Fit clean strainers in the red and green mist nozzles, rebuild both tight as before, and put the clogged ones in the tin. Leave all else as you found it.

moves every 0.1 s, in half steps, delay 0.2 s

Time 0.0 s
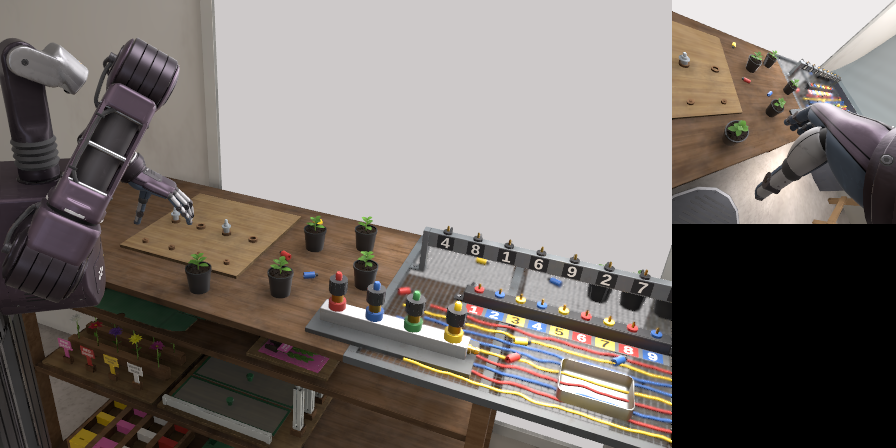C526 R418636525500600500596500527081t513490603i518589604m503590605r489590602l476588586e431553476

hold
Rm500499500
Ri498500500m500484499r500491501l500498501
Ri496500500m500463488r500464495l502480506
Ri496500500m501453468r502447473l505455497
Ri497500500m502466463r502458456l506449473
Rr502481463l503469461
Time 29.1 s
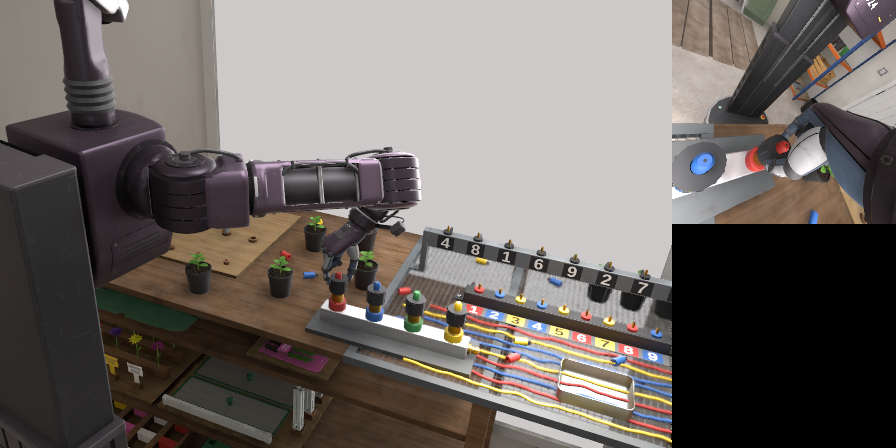C526 R509661514499600500410499457020t514517605i513560605m505538553r492536547l482535543e525587469

Rt499509499i501493499
R497500500500502497500t500501500i500499500
R497500500500506497500t500498500i500502500
R497500500499512499500t500496500i500504500
R500500500500532500500t500495500i500506500m500499502r500500501l500500501e507492482
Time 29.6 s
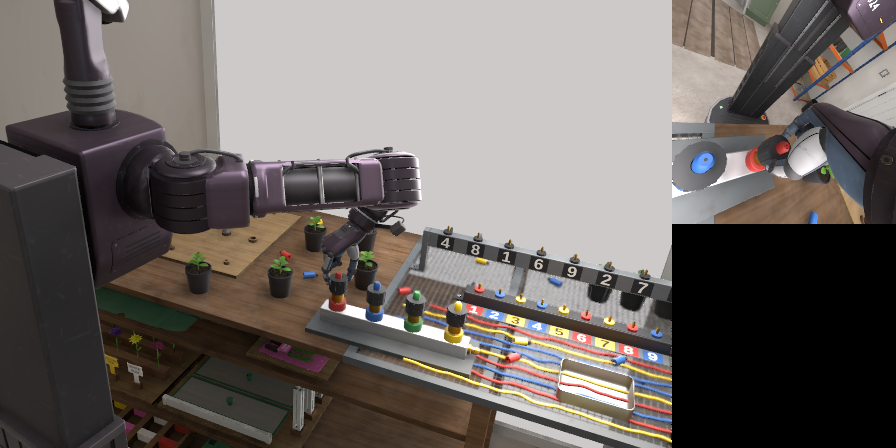C526 R508661514500600500409500458021t514515605i513561605m505538553r492536547l482535543e525587469

R500500500501556499500t499496500i500505500m500499505r500500503l500499503
R500498497500584497500t499498500r500499503
R497500497500604500500t499500500m500500505r500499505l501498504
R497498497500614500500i500501500m500500505l500500503
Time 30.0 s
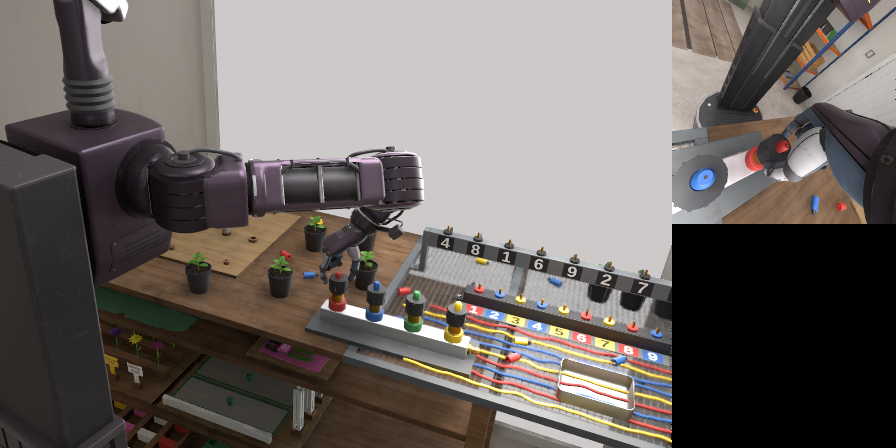C526 R509661515500600500401500485029t513510605i513566605m505537556r492535549l482534545e527586461

R499498499501612499500r500499504
R497498500501600499500l500500501
R497500500500588500500m500500501l500500501e501490445
R497500500500580500500l501499502
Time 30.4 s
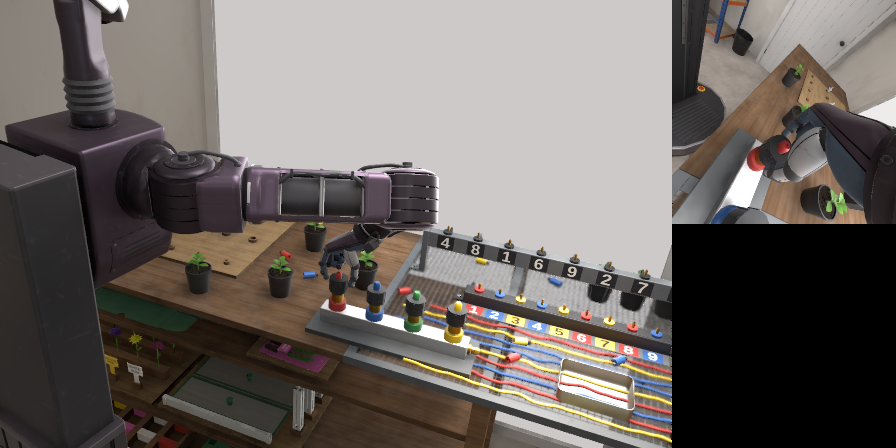C526 R509661514501600499425501566029t513511605i513567605m505537562r492534555l482534548e529584444

R497498500500570500500r500500501e498486476
R494496500501564501500e500508472
R496498501500560500500
R499500501500564500500
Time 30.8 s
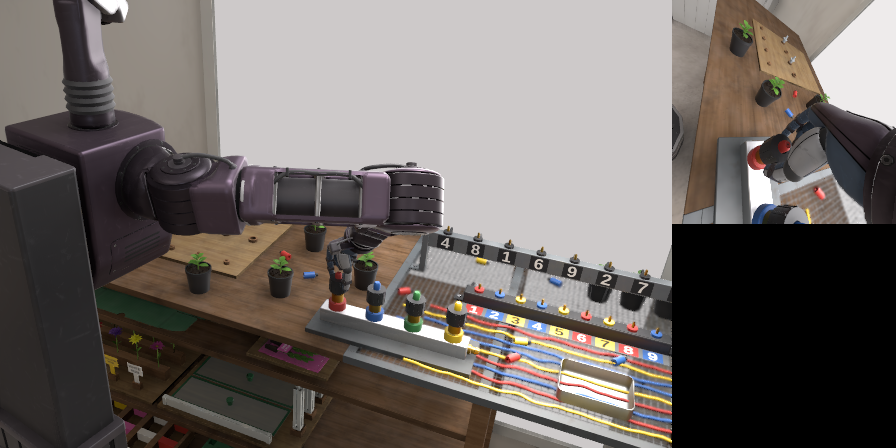C526 R509661514500600499461501592029t513511605i513567605m505537562r492533555l482533550e529583437

R499502501500576497500
R500500503500586497500
R501496504501596499500
R500498503503604500500
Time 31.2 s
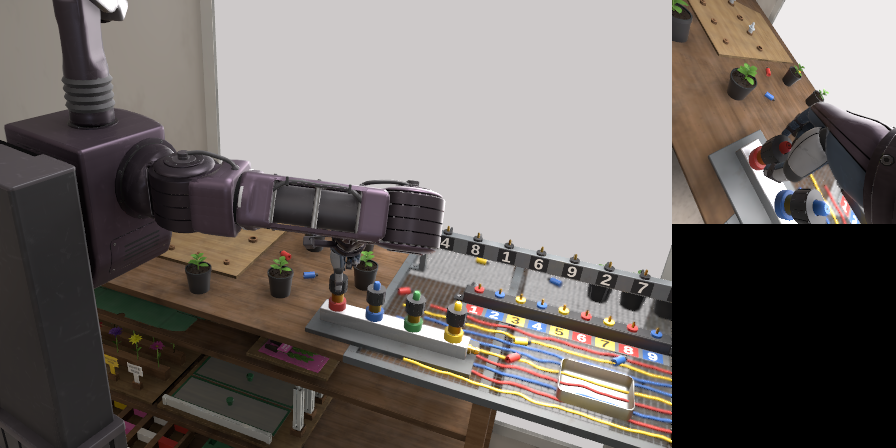C526 R508661514500600498510502600029t513511605i513567605m505537562r492534556l482533550e529590435

R499498501503598497500
R497500503501578499500e499510566
R494500503500564500500e501462585
R496502501499560501500
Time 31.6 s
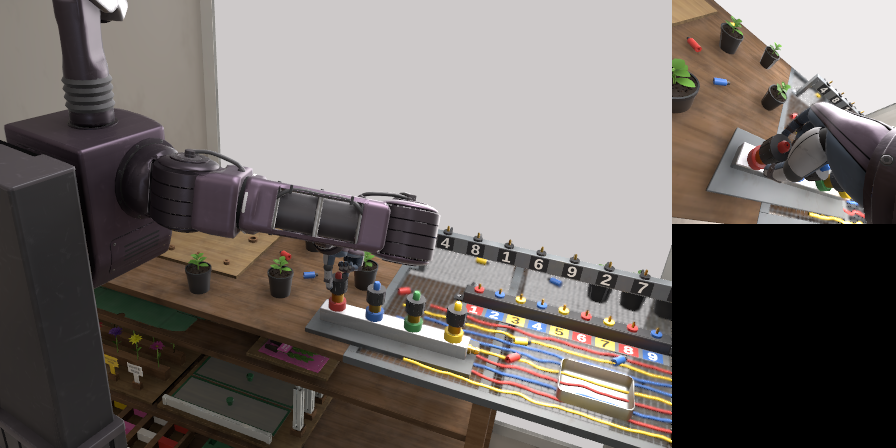C526 R508661514500600500570500572029t513511605i513567605m505537562r492534556l482533550e529595445

R499500501497576500500
R501498499496598499500e442376665
R506494500496612496500e432406641
R501496499497614497500e439450600
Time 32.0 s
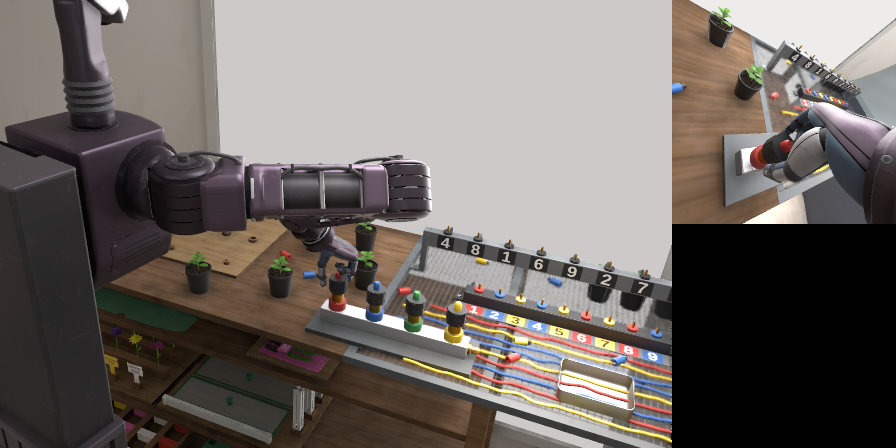C526 R508661514499600501596501530029t513511605i513568605m505537562r492534556l482533550e523576472

R499498499499582499500e461478557
hold
R497498497500508500500
hold
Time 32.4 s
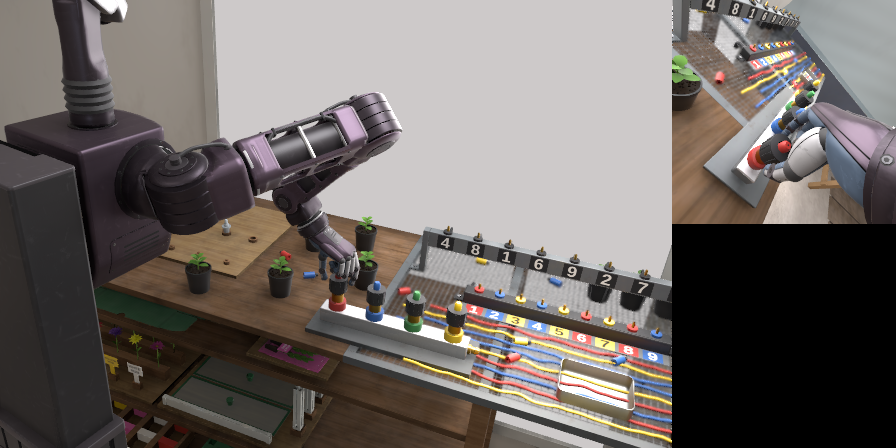C526 R509661514500600500594500466029t513511605i513568605m505537562r492534556l482533550e515570486

hold
Rt500505500i500495500e494494506
R499500501500498500500
Rt500505500i500495500e492488509
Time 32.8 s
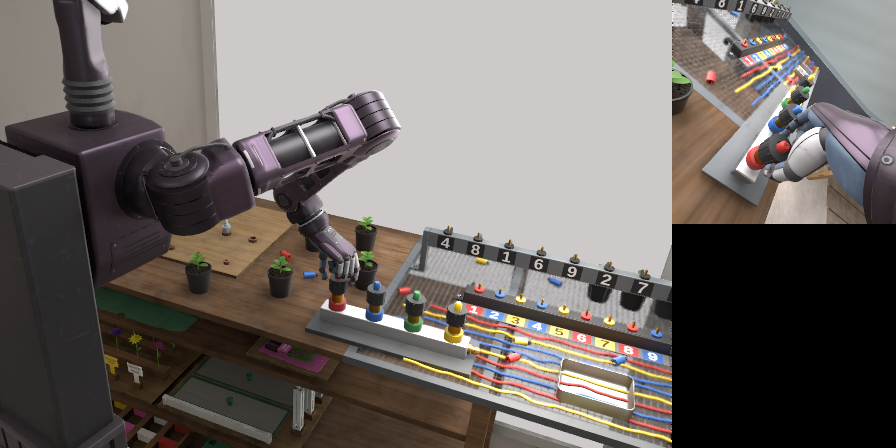C526 R508661514500600500594500465029t513511605i513568605m505537562r492534556l482533550e515569486

R499500499500498500500t500505500i501500500
R497498500500496500500t500505500i500501500e492488506
R497500500500492500500t500503499i500496499
R497498500500478500500t500508498i500490499m500500498r500500498l500500499
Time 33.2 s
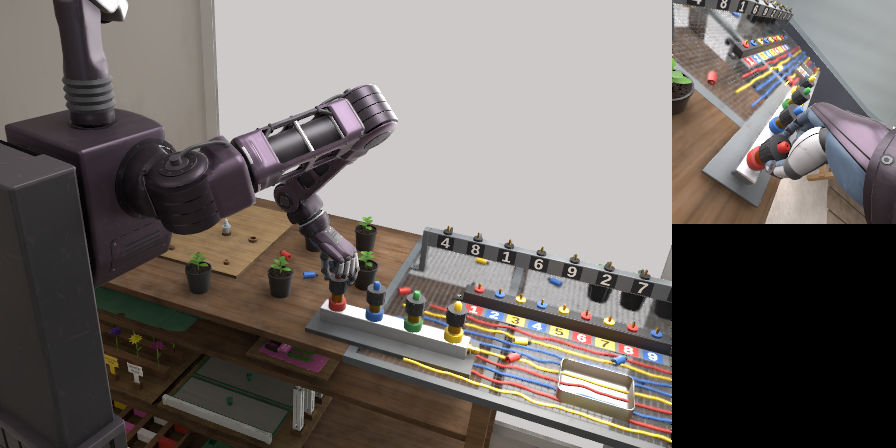C526 R509661514500600500594500466022t513516605i513564605m505537562r492534556l482533550e513567487

R499498499500458500500t501513496i502485497m500500497l500500498
R499498499500426500500t501514496i502485497r500500497e531504457
R497498500500400500500t500515497i502485497m500500497l501500498e550518426
R497498500500386500500r500500498l501500498e561528395
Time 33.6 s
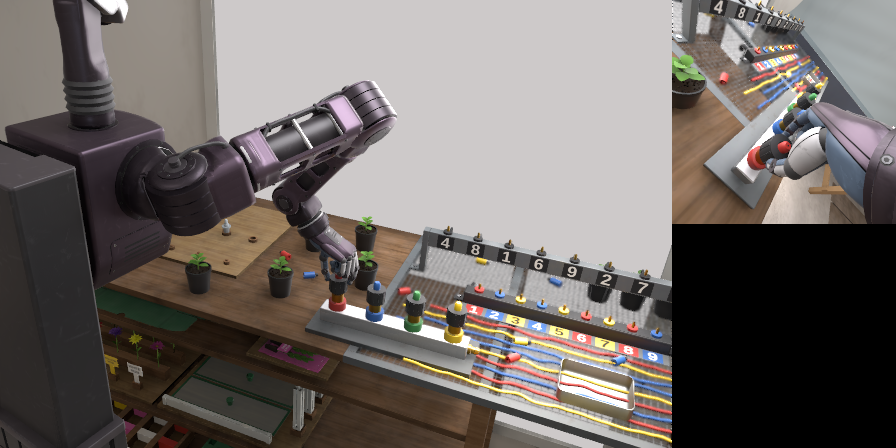C526 R509661514500600500599500488019t514518604i513562605m505537560r492533554l482533549e516567484

R496498499501384501500m500500497r500500498e561538367
R497498500501386501500r500500498l500500498e551548351
R497498500501384501500e535548350
R497498500500384500500m500500498r500500498l500500498e519536373
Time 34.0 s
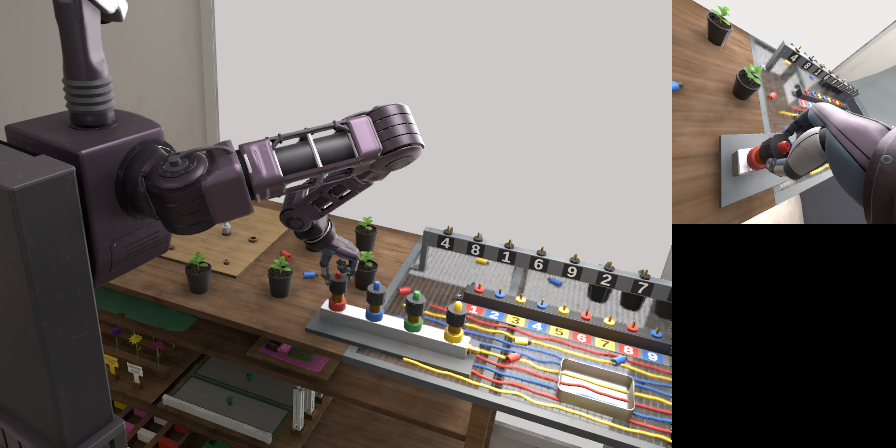C526 R509661514499600499578501562018t514518604i512562605m505537557r492533551l483533546e527574459

R497500500501390501500e506516411
R499500501501412501500
R497498503501438501500m500501498r499501498l500501499
R497498503500456500500
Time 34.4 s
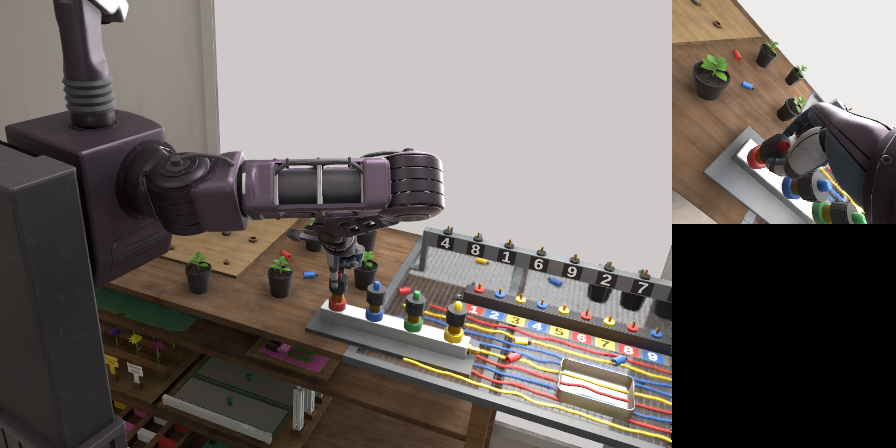C526 R509661514500600499511501599018t514519604i512562605m505537555r492533549l483533544e529577441

R497500500500460500500
R497500500500460500500
R499500501500458500500e500504506
R499500501500456500500
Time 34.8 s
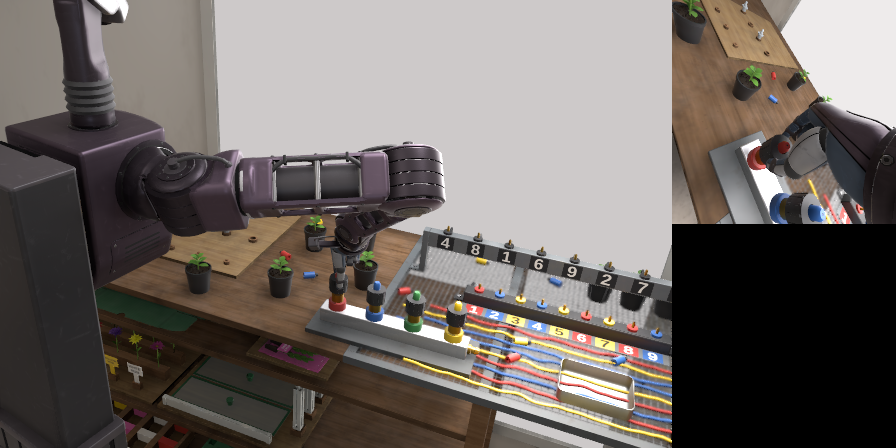C526 R509661514500600499475501597019t513518605i512561605m505538553r491534548l482534544e529575442

R496500501500456500500t498515496r500501499l500501499
R496498501501454501500e504550482
R496498501501454501500
R497500500500450500500
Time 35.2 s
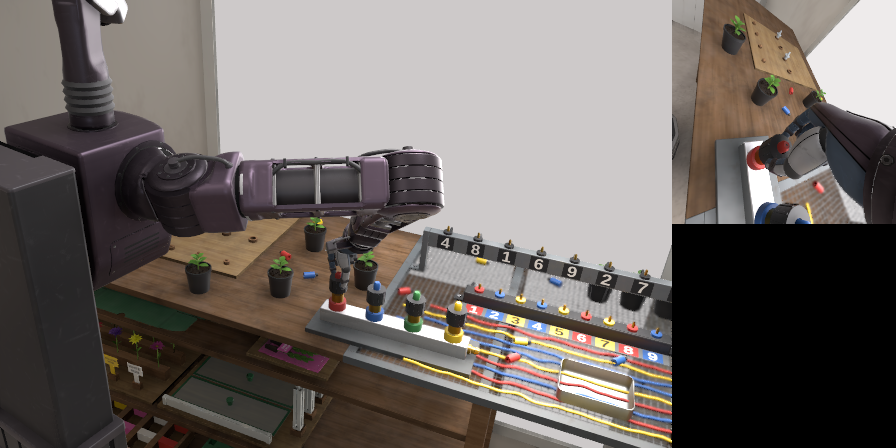C526 R509661514501600499450501587019t513517605i512561605m505538553r491535547l482534543e529581441

R496500501499426499500
R497500500500400500500
R499498501501386501500
R497498503500384500500e488512592
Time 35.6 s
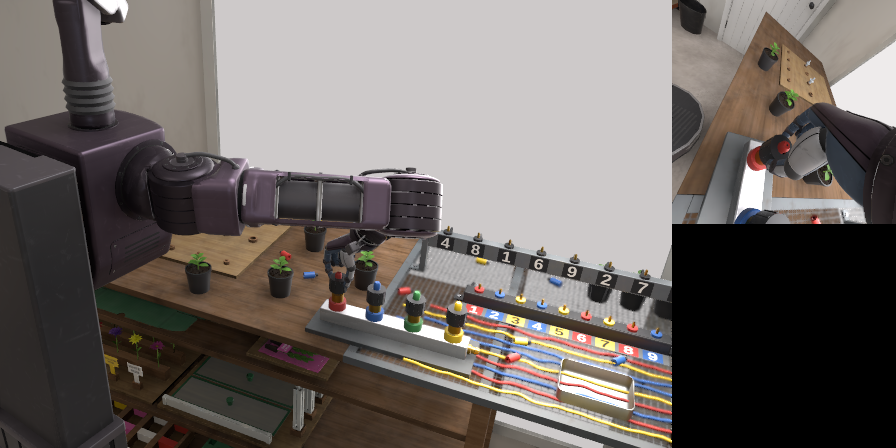C526 R509661514500600499417501556019t512517604i512561605m505538553r492535547l482535543e529587447

R496498501500382500500e481500599
R496498501500388500500e475482599
R496498501499428499500
hold
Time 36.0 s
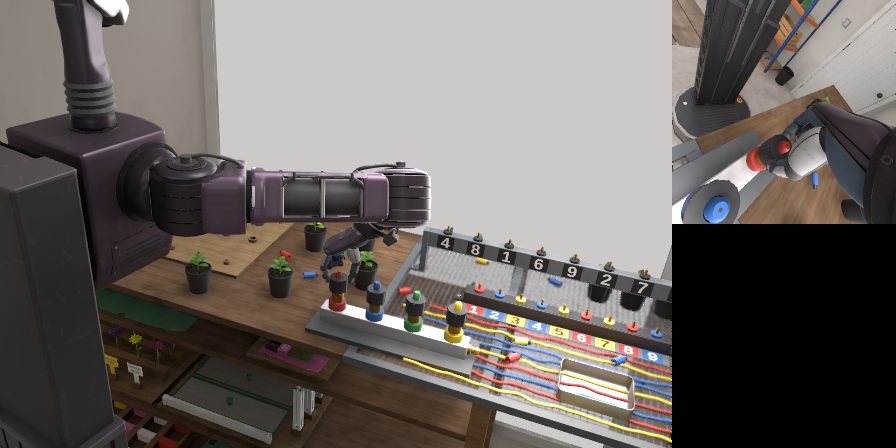C526 R509660514499600500402499478019t513517604i513560605m505538553r492535547l482535543e526588465

hold
hold
hold
Rt499508499i501493499r500501500
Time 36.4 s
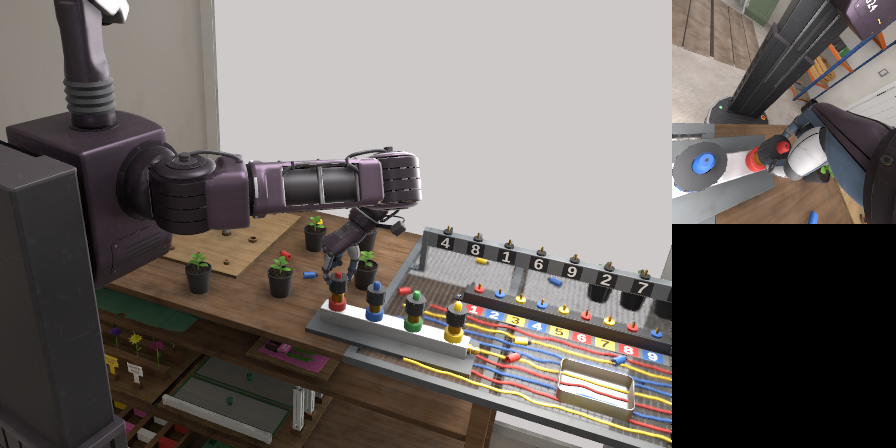C526 R509660514499600500409499458020t514517604i513560605m505538553r492535547l482535543e525587469

Rt499500500i500499500r500500499
R497500500501504499500t500498500i500502500r500499500
R497500500501512499500t500496500i500504500r500499500
R499500499499532499500t500495500i500506500m500499502r500500501l500500501e507492479
R499500499499556499500t499496500m500499506r500500505l500499503
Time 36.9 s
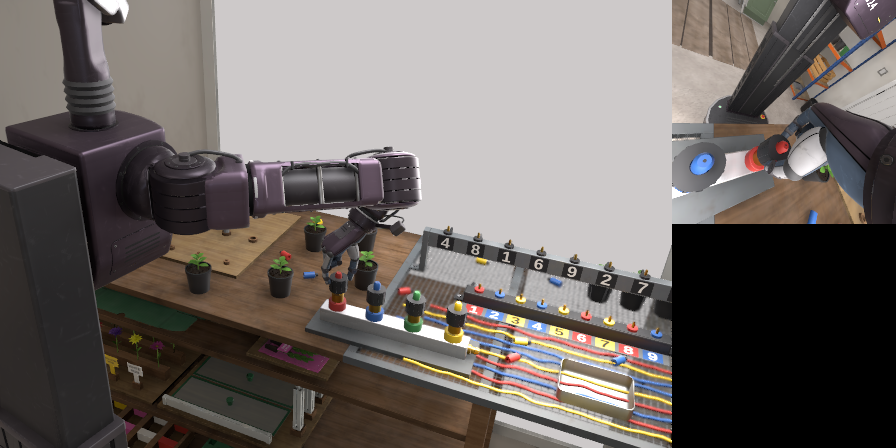C526 R508661514499600500407500463025t514513605i513564605m505538553r492534547l482535543e525587468

R499500499500584497500t499498500m500499506r500499504l501498504
R499500499501604499500t499500500m500500505l501499504
R499498499501612499500m500500504r500501503l500500503
R499498499500612500500r500500504l500500503
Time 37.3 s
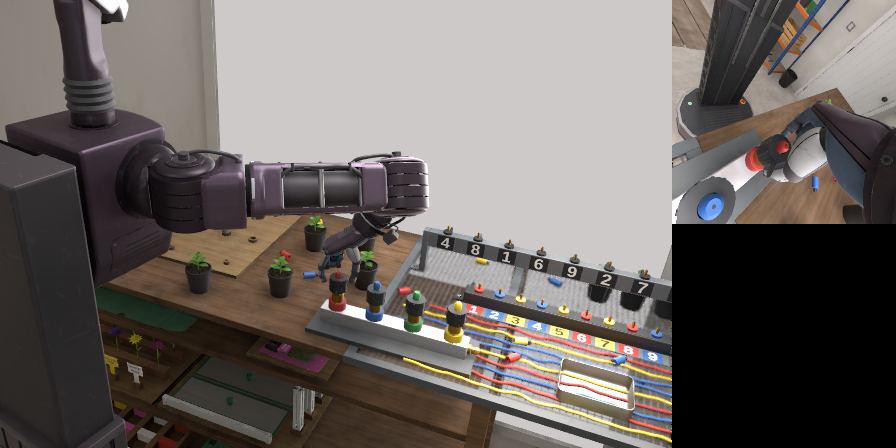C526 R509661514500600500401500514029t513510605i513567605m505537559r492534551l482533547e528586456

R497498500500602500500r500501503l500500501
R497498500500592500500m500500501r500500502l500500501e501486442
R497498500501580499500l500500501
R497498500501570499500e498486476
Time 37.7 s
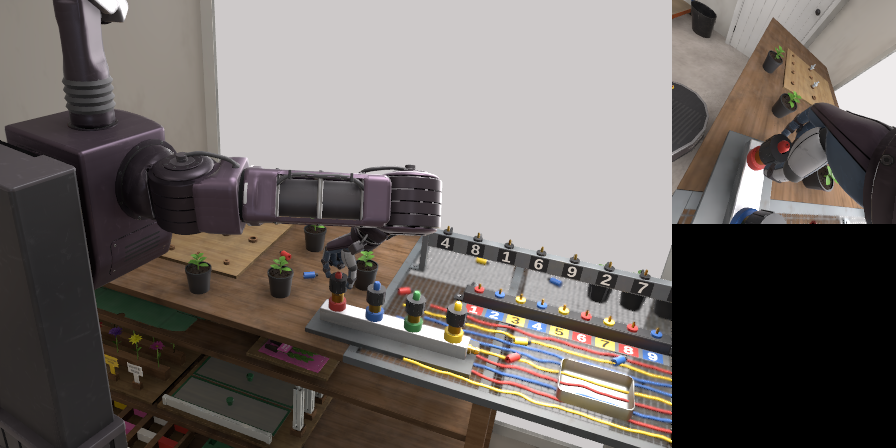C526 R509661514501600499436501577029t513511605i513567605m505537562r492534555l482533549e529584441

R494498500501562501500e500506472
R494498500501558501500
R499500499500562500500
R500500500499574499500
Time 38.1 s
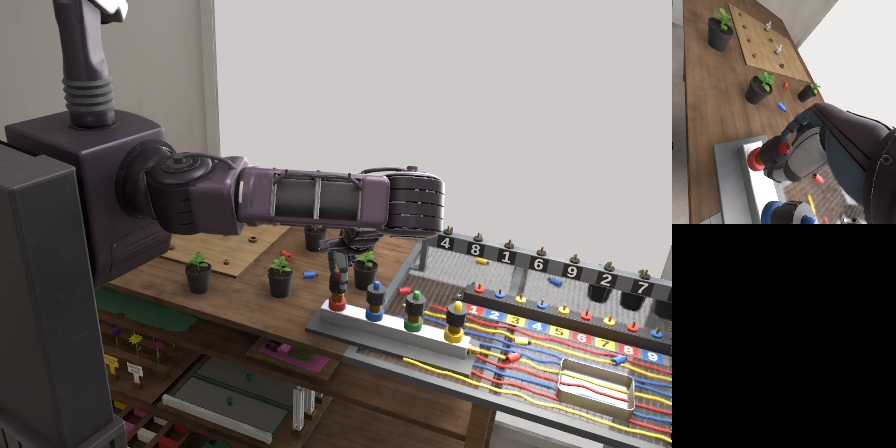C526 R508660514500600500477500597029t513511605i513567605m505536562r492534555l482533550e529584436

R500500503499586499500
R500498506501598499500
R500498506503606497500
R500498503503598497500
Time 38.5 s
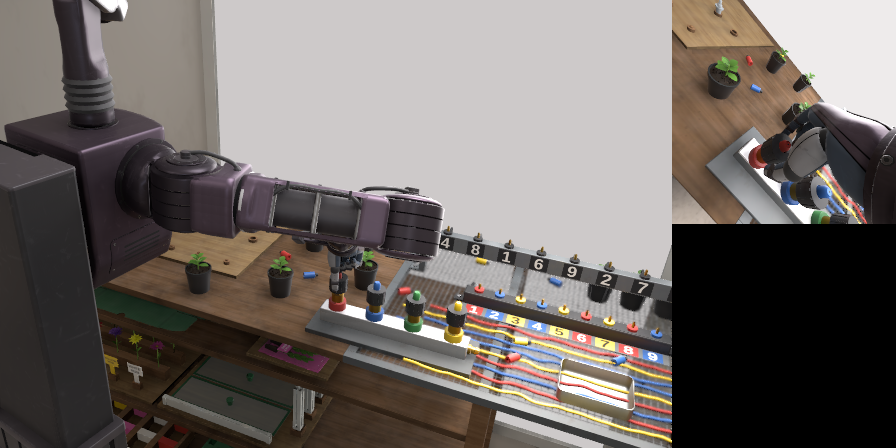C526 R508661514500600499534502594029t513511605i513567605m505536562r492534555l482533550e529591436

R499500501501580499500e499510566
R493502501499564501500e498460591
R493500501499562501500
R499498501497578500500
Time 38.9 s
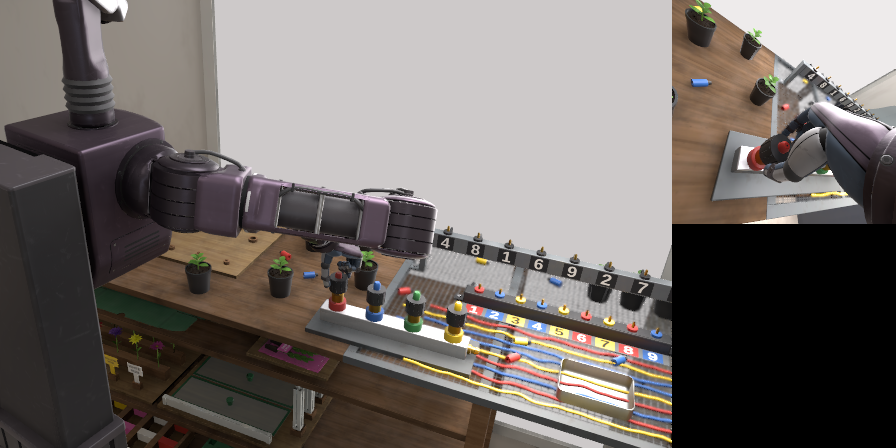C526 R508661514499600500581501559029t513511605i513567605m505536562r492534555l482533550e529592451

R503498500497600497500e441382660
R507496499497614497500e429412641
R501496499497612497500e439452600
R499498499499576499500e462476553
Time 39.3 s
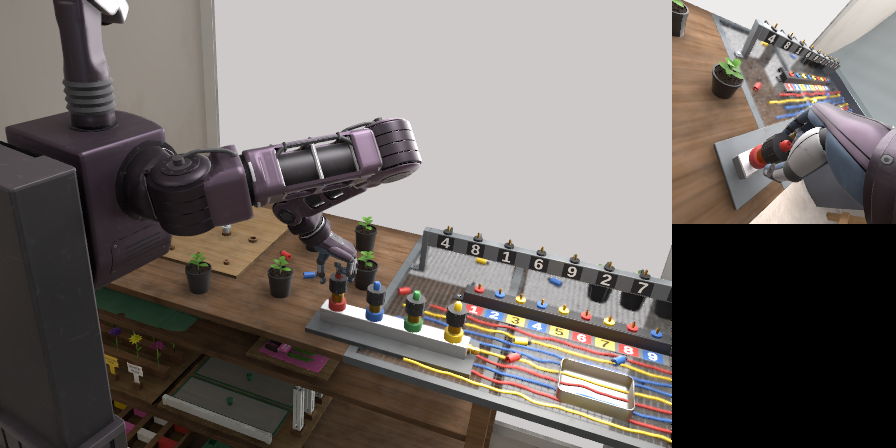C526 R508661514500600500600500498029t513511605i513568605m505536562r492534555l482533550e520572479

R499498499499534499500
hold
hold
hold
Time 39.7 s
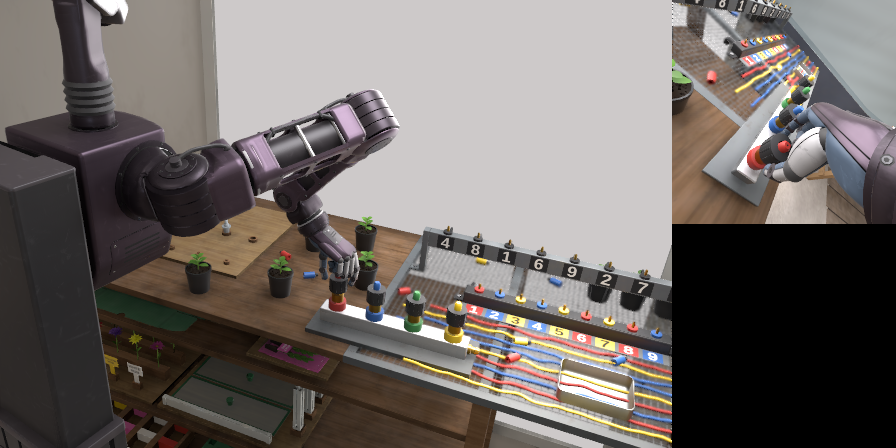C526 R509661514500600500593500464029t513511605i513568605m505536562r492534555l482533550e515569486

R497498500500498500500t500505500i500495500
Re496488504
R499498499500498500500t500505500i500495500
R497500500500496500500t500505500i500495500e492488509
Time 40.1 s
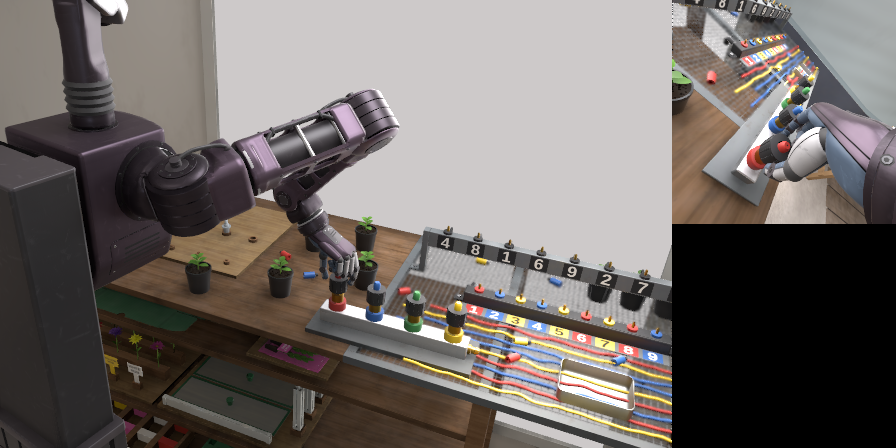C526 R509660514500600500594500465024t513514605i513564605m505536562r492534555l482533550e514569486

Rt500504500i500499500e493490504
R497498500500492500500t500501500i500498500
R497498500500478500500t500506499i501492499m500500499r500500499
R499498499500458500500t500511497i501485497m500500497r500500497l500500498
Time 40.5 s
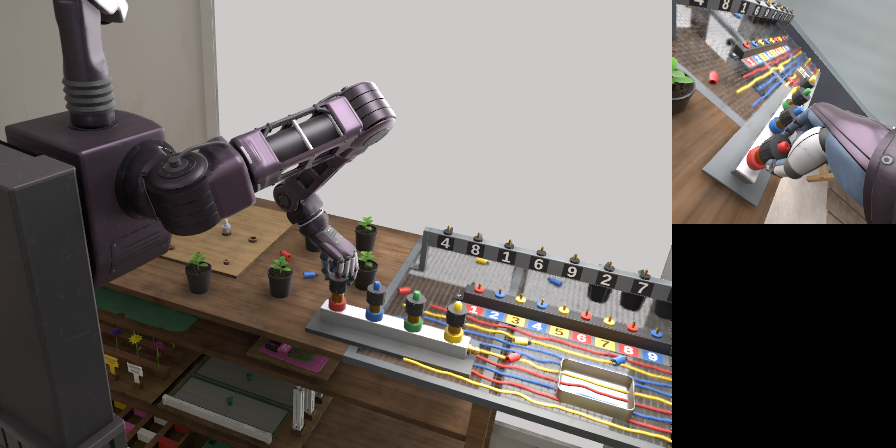C526 R509660514500600500595500468021t513517605i513564606m505536562r492534555l482533550e513567487

R499500499500426500500t500515496i502483496l501500498e531504457
R497500500500400500500m500500497e553520423
R497498500501386501500t500516496i503483496m500500497r500500498l501500498e563530391
R496498499501384501500r500500498e560536371
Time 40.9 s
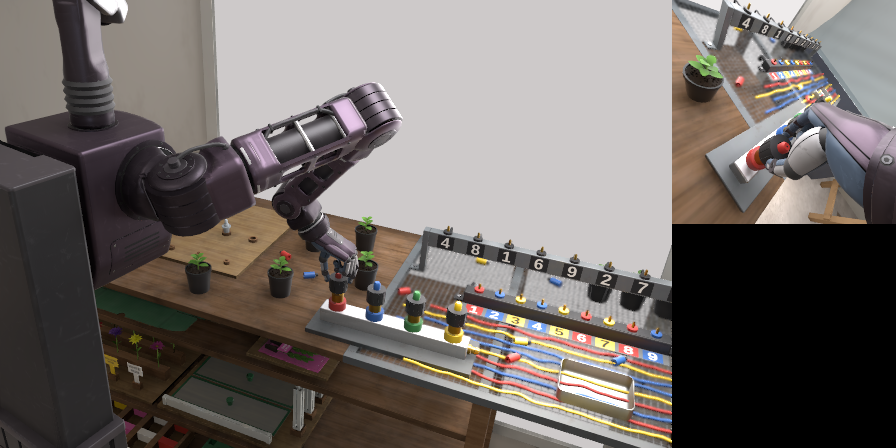C526 R509661514500600499599500515019t513518604i512561605m505537559r492534553l482533548e519568479

R494498500501384501500m500500497r500500498l500500498e550544355
R496500501501382501500e535550350
R497498500501384501500m500500498r500500498l500500498e519538370
R499498499500390500500m500500498r500500498e505516415
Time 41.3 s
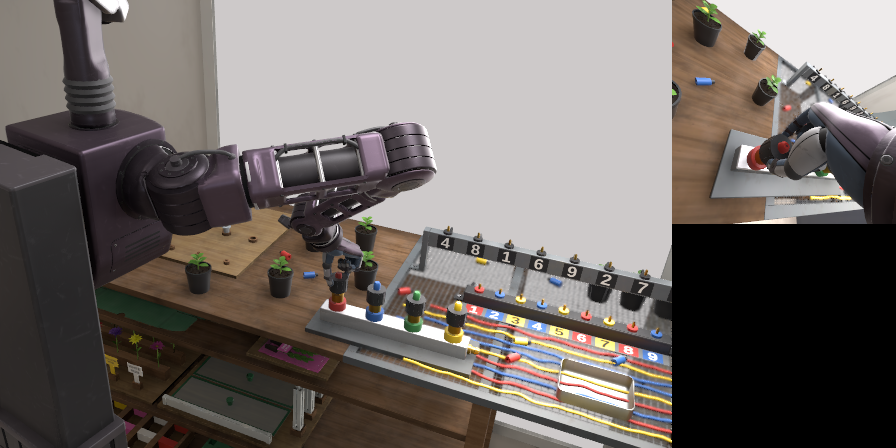C526 R509661514499600499555501583018t512518604i513561605m506537556r492534550l482533546e528576451

R497500500501412499500
R496498501501440501500
R497498500500456503500t502515497m500501499r499501499l500501499
R497500500500458500500
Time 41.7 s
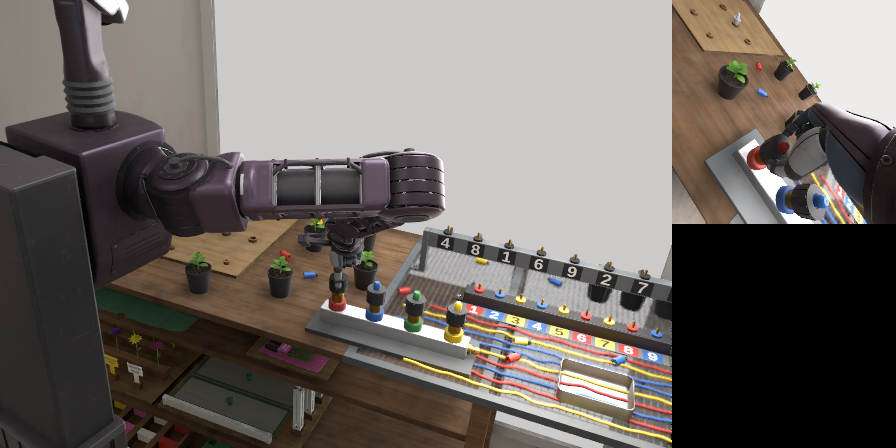C526 R509660514500600500496500600018t512518604i513561605m506537554r492534549l482533544e529576441

R497500500500458500500
R497500500499458499500e501504501
R497500500500456500500r500501499l500501499
R496500501500454500500
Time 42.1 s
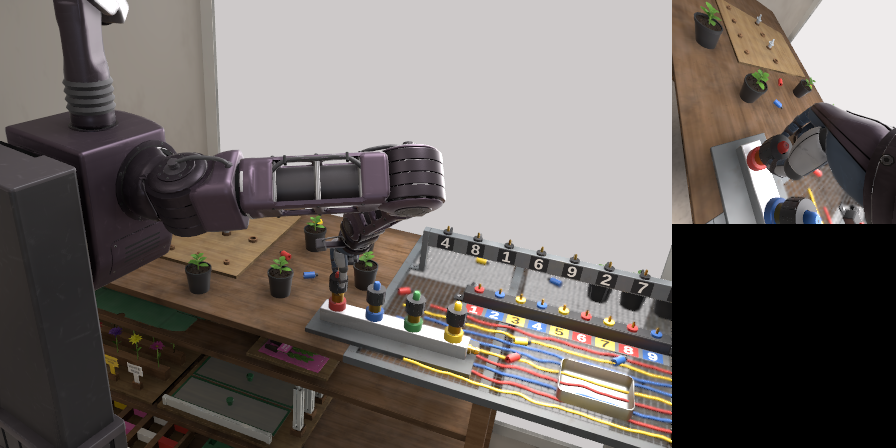C526 R509660514500600499468501595019t513517604i513561605m505538553r491535548l482534544e529575442

R494500500500452500500e504550484
R496498499500454500500
R497500500500446500500
R497500500500420500500
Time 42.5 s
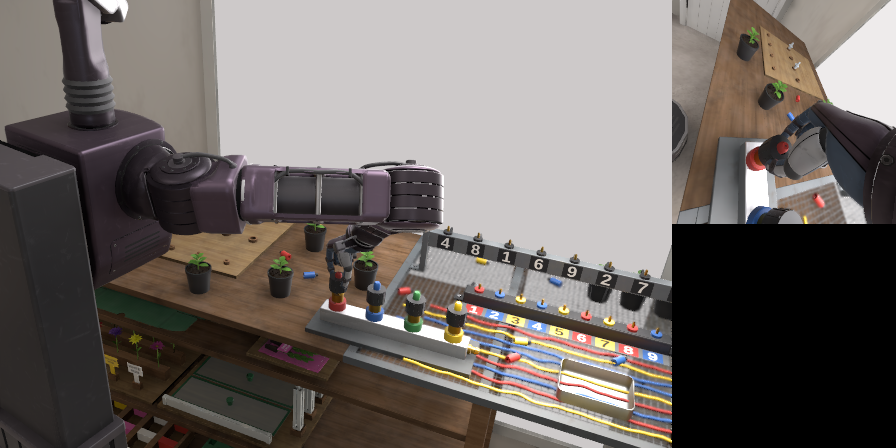C526 R509660514500600499439501579019t513517605i513561605m505538553r491535547l482535543e529584440

R497498500501394501500
R497500500501384501500
R497500500500384500500e487508593
R497498500500384500500e480490601
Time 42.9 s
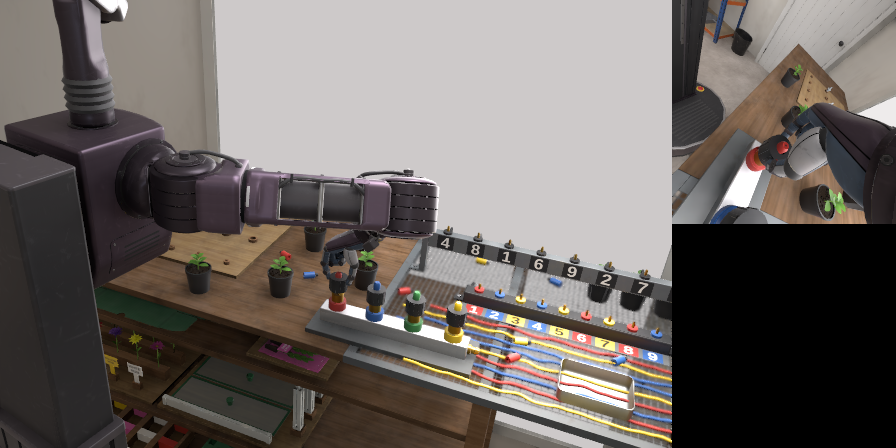C526 R509660514500600500403500525019t514517605i513560605m505538553r491535547l482535543e529589452

R497498500500396500500
R497496500500438497500e484474560
R499496499500476497500
R500494497
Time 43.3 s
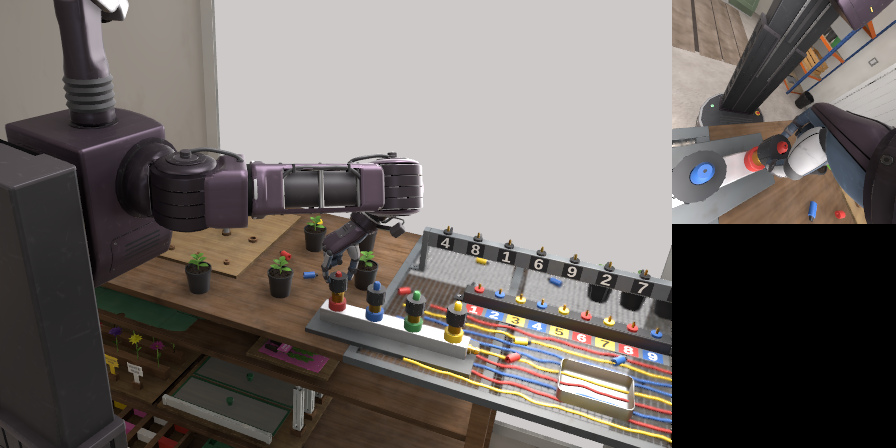C526 R508660514499600500409499459019t514517605i513560605m505538553r491535547l482535543e525587468

hold
R499496499
hold
hold
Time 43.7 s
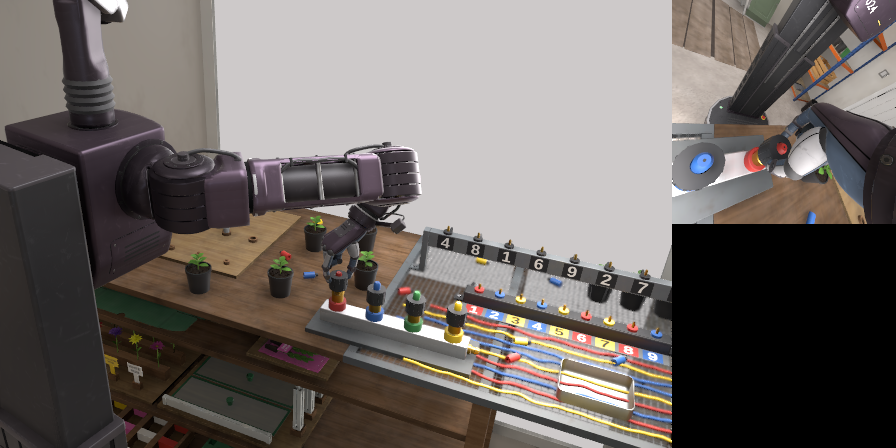C526 R509659514499600500410499457019t513517605i513560605m505538553r491535547l482535543e525585469

R499500499
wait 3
R497478500
R494454500500502500500e501466493
R484430504500512500500
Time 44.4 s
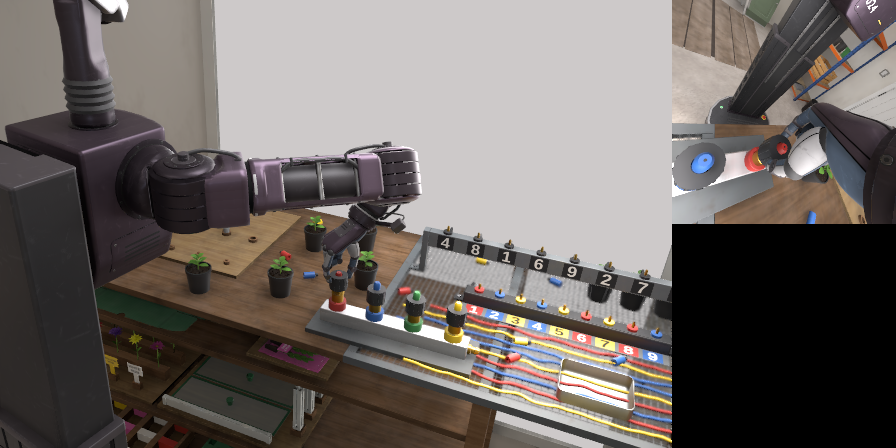C526 R509659514500600500410500457019t513517605i513560605m505538553r491535547l482535543e525585469

R469420509500524500500
R435446520500544500500
R406484531500560500500e501484490
R391512536500570500500e501502496
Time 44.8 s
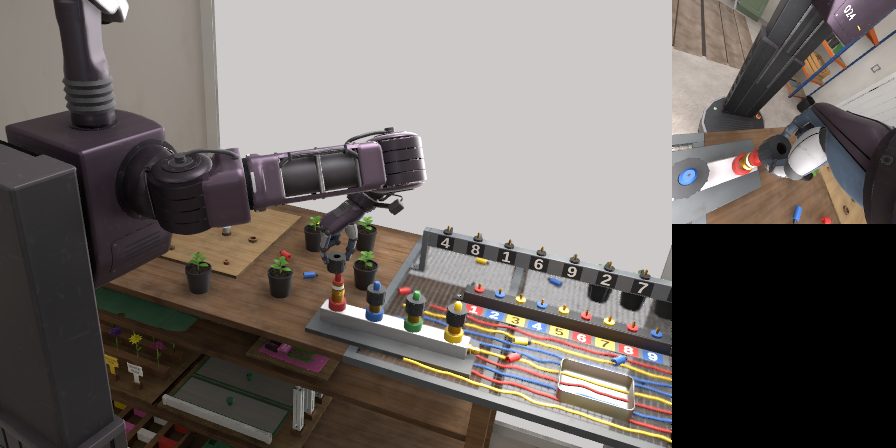C526 R505645516500600500405500469019t513517605i513560605m505538553r491535547l482535543e526577465

R390526538500572500500
R391538536500572500500
R398544535500568500500e489502534
R422536525501552501500t502517496i501485496r500501500e486502537
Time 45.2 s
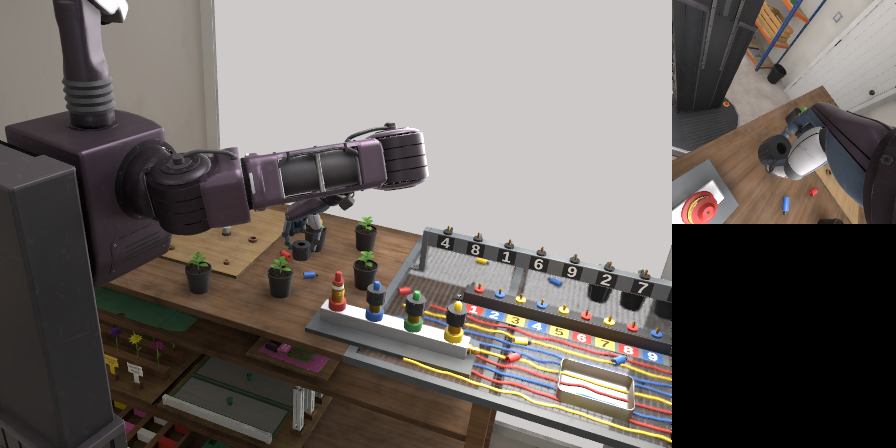C526 R484648523501600499401501517019t513517605i513560605m505538553r491535547l482535543e525576467

R451526516503534503500e488500530
R468520510503524500500e488494527
R469520509501522499500
R469518509501522499500
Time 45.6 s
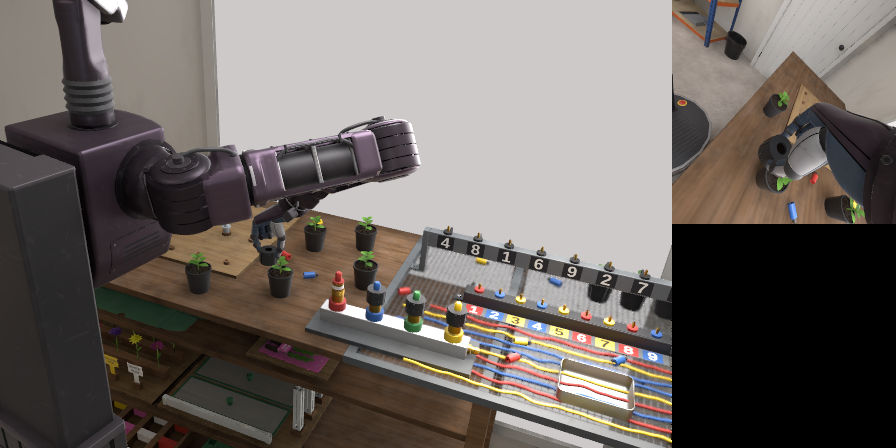C526 R470655528500600499412500548019t513517605i513560605m505538553r492536547l482535543e522576474

R472520512501522499500e466466548
R462524507499522501500e483510531
R455536506497528503500
R456546513500540500500
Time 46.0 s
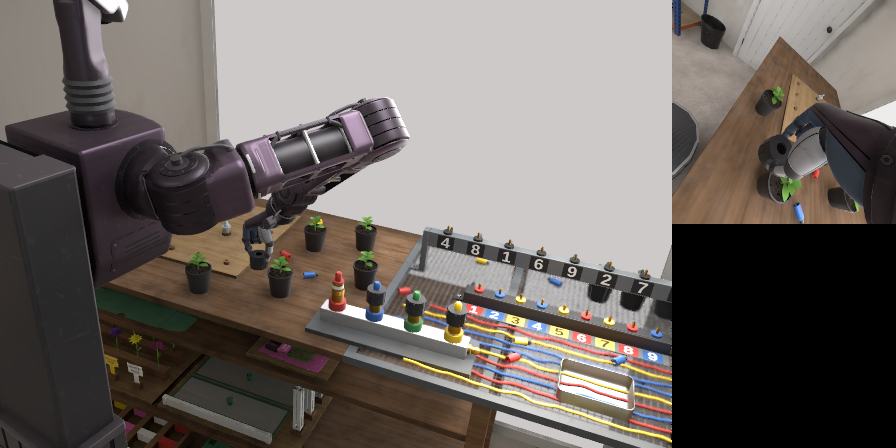C526 R464659531501600500421501561019t514517605i512560605m505538553r492536547l482535543e517572483

R462554519503548500500
R465566519503554500500
R469580514501556499500
R482572507501540499500
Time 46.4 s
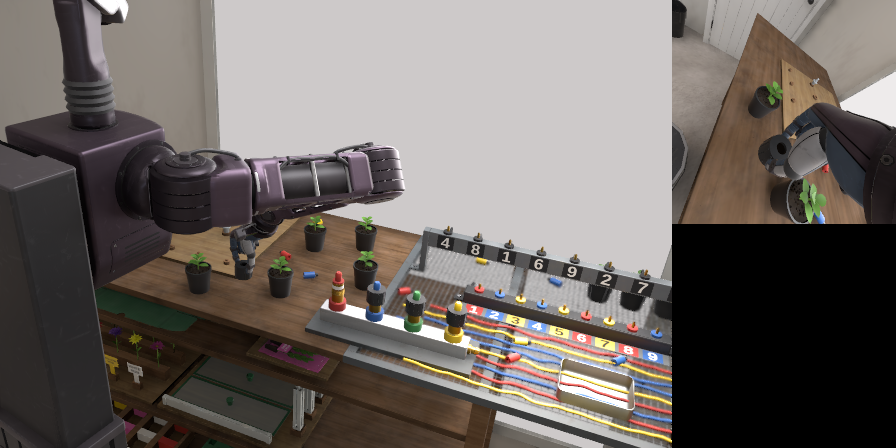C526 R455669533499600499440500580019t514517605i512560605m505538553r492536547l482535543e518600480

R493554501501520499500
R501528499
hold
R497502500
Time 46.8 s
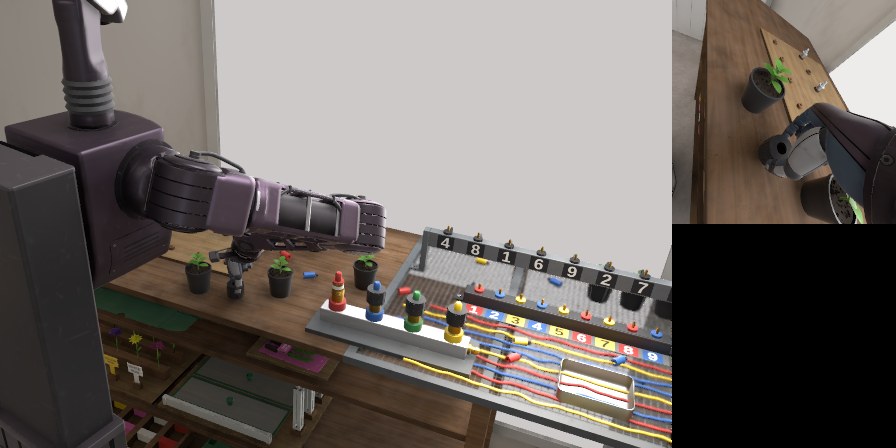C526 R452682534500600499461500592019t514517605i512560605m505538553r492536547l482535543e514615478

hold
hold
hold
hold
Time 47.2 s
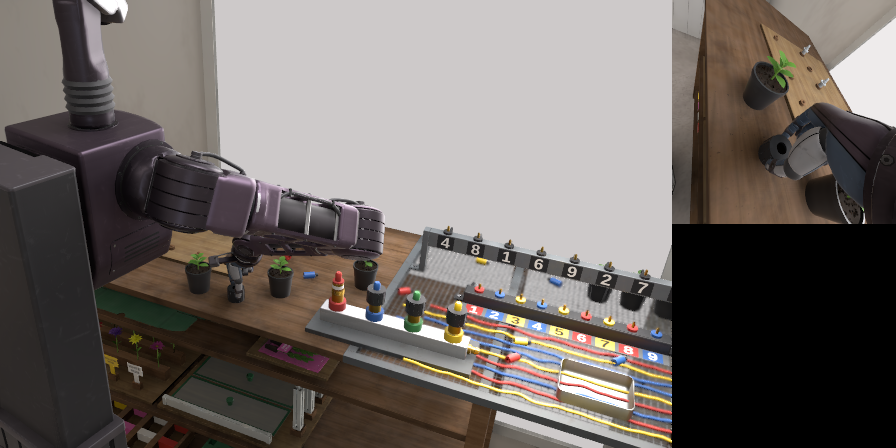C526 R452683534500600500461500592019t514517605i512560605m505538553r492536547l482535543e514615478

R500500500
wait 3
Rt500508499i501492499
Rt500501500i500499500
Rt500498500i500502500
Rt500496500i500504500
Rt500493500i500507500m500499502r500500501l500500501
Rm500500505r500500503l501497503
Rt499497500m500500505r500498505l500499503
Rm500500505r500497504l500499505
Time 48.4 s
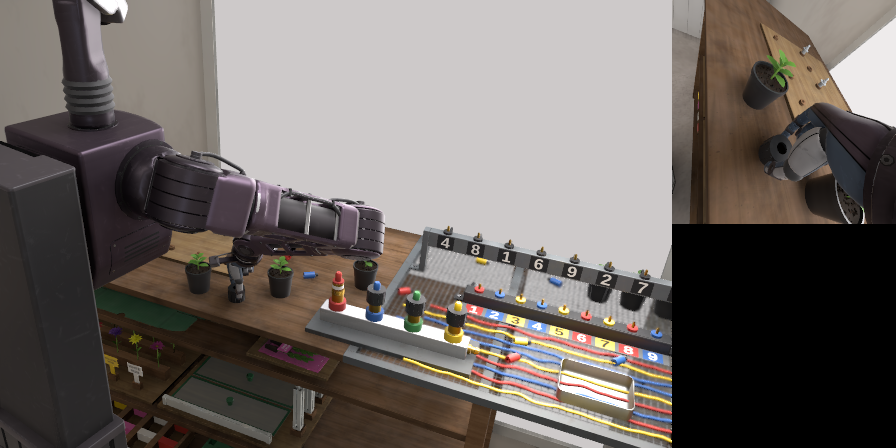C526 R453683534500600500461500592028t513511605i512567606m505537554r492536548l482535543e514615478

R497490500m500500504r500499504
R497472500t500501500m500499504r500500504l501499503
R504446499r500500502
R513422496500502500500m500500501r500500502
